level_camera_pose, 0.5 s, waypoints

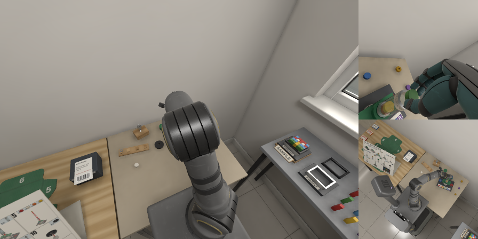R 27 553 530, -1 100 4, 51 -3 86, 17, tips 13 24 105, 18 53 105, 3 53 105. Base. Camera 749, 0 74 67, 100 0 0
R507638383499600504551497586017t500500500i500500500m500500500 B500500500

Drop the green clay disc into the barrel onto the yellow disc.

R507640383500600504553497585002t500504499i500497500m500499499
